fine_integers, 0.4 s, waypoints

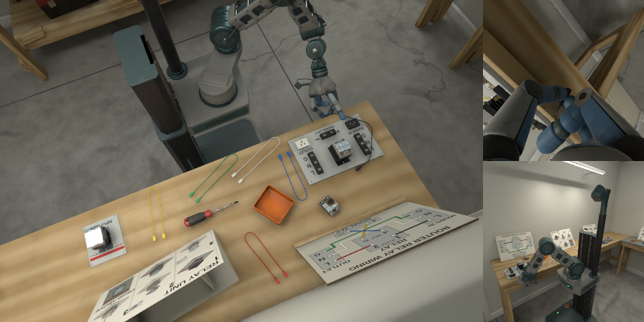R 424 -236 834, -9 -70 -71, 99 -2 -11, 1, tips 0 -7 155, -24 0 99, 0 13 156, -126 0 136. Base. Camera -63 -754 1996, 8 38 -92, 92 -38 -7
42385,-23599,83421,17718,18188,-8425,56,0,-674,15518,-2388,0,9872,0,1281,15569,-12625,0,13571,0,0,0

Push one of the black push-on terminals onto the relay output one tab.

42111,-22947,86421,17665,18209,-8529,0,0,506,14755,-2418,0,9934,0,-40,14869,-12646,0,13504,10,0,-9
